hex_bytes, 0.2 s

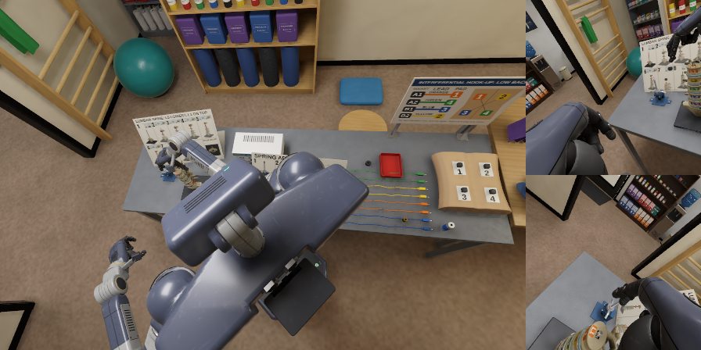R -545 1015 501, -3 100 -2, -100 -2 9, 96, tips 15 -11 123, 23 105 125, 6 101 125, -10 40 66, -21 39 59. L -613 962 151, 7 95 30, 68 17 -72, 30, tips 15 -16 124, 15 -78 125, 7 -43 74, -10 -40 66, -21 -39 59. Base. Camera 1305, -12 91 40, 99 14 0

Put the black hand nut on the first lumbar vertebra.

8008008008008008000008008008008008008007FE813800800800800800800800800800800800800800AF2800800800800800800800800800800800800800800800800800800
